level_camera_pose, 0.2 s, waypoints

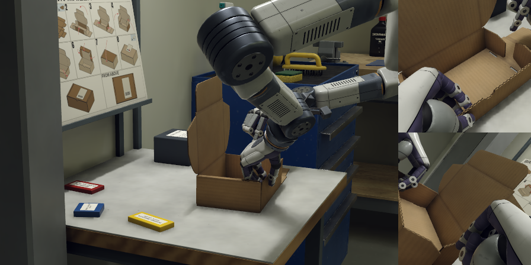R 143 392 1614, -47 79 -39, -59 -61 -53, 0, tips 21 44 80, 17 48 125, 7 44 75, -10 40 66, -22 39 60. L 158 422 1414, 24 91 32, 83 -3 -56, 0, tips 15 -40 124, 21 -53 125, 3 -50 124, -12 -47 121, -29 -50 109. Base. Camera 477, 0 22 98, 100 -1 0
R536598654453579461441439447000t500500500i500500500m500500500r500500500l500500500 L539605604524591532583497444000t500500500i500500500m500500500r500500500l500500500 B500500500

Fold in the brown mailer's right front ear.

R544606651457580458447440440000t501500500i499501500r499500501 L540607603525591532583497444000t498475488i500513494m502509495r500503498l498502499
